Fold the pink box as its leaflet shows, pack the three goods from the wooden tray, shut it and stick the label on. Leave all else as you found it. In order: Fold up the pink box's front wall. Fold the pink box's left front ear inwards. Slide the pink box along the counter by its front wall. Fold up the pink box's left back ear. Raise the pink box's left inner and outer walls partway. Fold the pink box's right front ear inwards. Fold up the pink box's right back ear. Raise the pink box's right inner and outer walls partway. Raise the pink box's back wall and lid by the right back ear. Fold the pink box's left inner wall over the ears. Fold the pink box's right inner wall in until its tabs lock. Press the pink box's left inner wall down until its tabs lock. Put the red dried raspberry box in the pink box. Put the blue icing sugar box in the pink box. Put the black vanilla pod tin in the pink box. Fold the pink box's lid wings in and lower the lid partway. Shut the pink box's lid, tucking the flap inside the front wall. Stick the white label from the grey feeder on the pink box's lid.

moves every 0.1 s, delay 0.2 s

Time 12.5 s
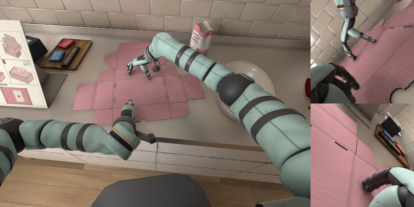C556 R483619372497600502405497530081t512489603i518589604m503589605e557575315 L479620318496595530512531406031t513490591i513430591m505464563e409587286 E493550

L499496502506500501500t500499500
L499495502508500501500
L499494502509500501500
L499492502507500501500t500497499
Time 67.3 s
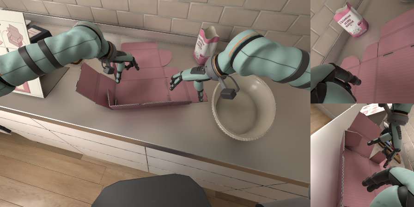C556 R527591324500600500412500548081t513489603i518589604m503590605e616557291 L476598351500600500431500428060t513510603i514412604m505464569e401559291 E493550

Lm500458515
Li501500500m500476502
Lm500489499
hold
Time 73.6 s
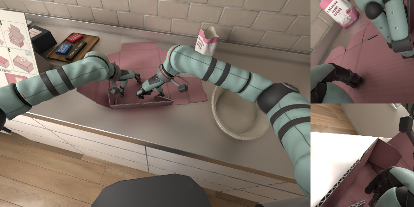C556 R497614335500600501401500489031t513509591i513569592m505537563e585578309 L476618352501600502431502428081t513509602i518411604m503410605e402572289 E493550

Lm501503502
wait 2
R510493511499500508500
R526483526497500519500 Lm501503503
R538484537497500522500
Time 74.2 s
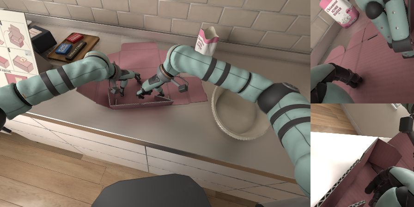C556 R498614336498600500401498489031t513509591i513569592m505537563e585578309 L476618352501600502431502428081t513509602i518411604m504410605e402572289 E493550

R542493543498500518500t501500500
R541502547500501510500t500501500 Lm500503502
R538508549502502504500t500501500
R532511547508505502500
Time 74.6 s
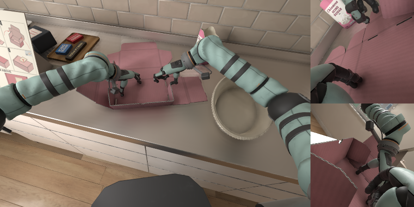C556 R513609353471596497405471490031t513509591i513569592m505537563e592581304 L475618352501600503431503428081t513509603i518411604m503410605e402572289 E493550

R525512543515509502500
R519515536517511502500t500499500
R513518528515510502500 Lt499497501
R506515518511506503500 Lm501503502
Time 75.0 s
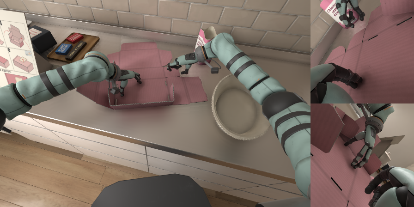C556 R526614373467593514406467494031t513510591i513569592m505537563e589582305 L476618352502600503431503428081t513509603i518411604m503410605e402572289 E493550

R499510507506502503500
R495506501502501503500 Lt499496500
R493502500500500501500
R491502500
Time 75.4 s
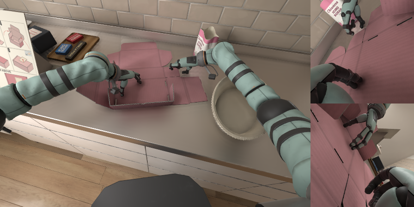C556 R527619379464589528407463496031t513509591i513569592m505537563e587587302 L476618352502600503431503428081t513510603i518411604m503411605e402572289 E493550

R491502500t501500500 Lm501503501
R493501500500500501500
R497500500500500502500 Lt500497501
R497498500500499504500 Lt500497501
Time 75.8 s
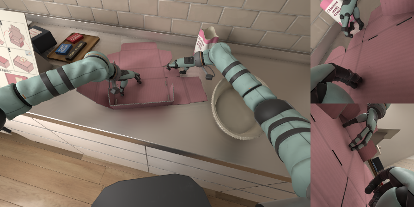C556 R524619379464589528407463496032t512509591i513569592m505537563e586587303 L476618352501600502431503428081t513508602i518411604m503410605e402572289 E493550

R498497500500498506500 Lm502503502
R498495499500498507500t501502500
R497494499501498507500 Lm502502502
R496492499500498505500t501503499 Lt501497501
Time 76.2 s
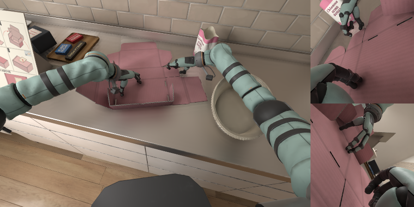C556 R524618379457586528410457495033t513508591i513569592m505537563e585588302 L475618352501600502431503428081t512509602i518411604m503411605e402572289 E493550

R494491499
R491489499500500500500 Lm502501502
R488486499500501498500t501504499
R484484499499501496500
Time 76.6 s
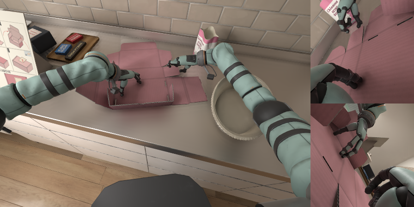C556 R523615378453584527412453493033t512508591i513569592m505537563e585589302 L475618352501600503431503428081t513510603i518411604m503411605e401572289 E493550

R480484499499501495500 Lm502500502
R477487499499502494500t502504499
R474490499499502493500t502504499
R471494499499501494500t503503499 Lt502497500
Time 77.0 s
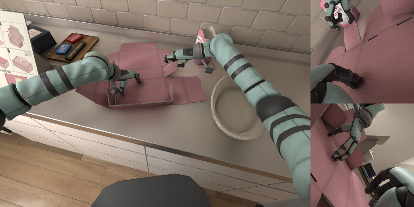C556 R519607378460587528409459495032t511509591i513569592m505537563e586585304 L475618353501600503431503428081t512509603i518411604m503411605e401572289 E493550

R471497498 Lm503500501
R472501498t504499500
R474504499t504497501
R475507498t504495501
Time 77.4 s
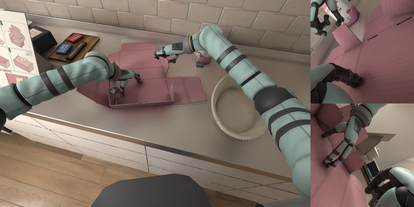C556 R509602378467590528406466496026t511514589i513569592m505537563e584580308 L475618353501600502431503428081t513508603i518411604m504409605e402572289 E493550

R476510498t504494501 Lm501502502
R478510498t502495501
R481511498t501497500 Lm501502502
R484513498t500497500
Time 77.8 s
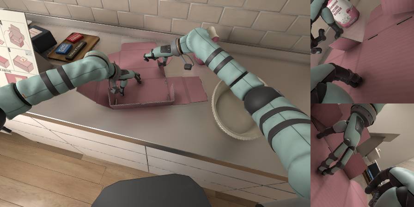C556 R498605376466590528406466497030t515510591i513569592m505537563e578582309 L476618352501600502431502428081t514508602i518411604m504410605e402572289 E493550

R488514499500501500500t499498500
R492511500t499499500 Lm500502501
Rt498500500
hold
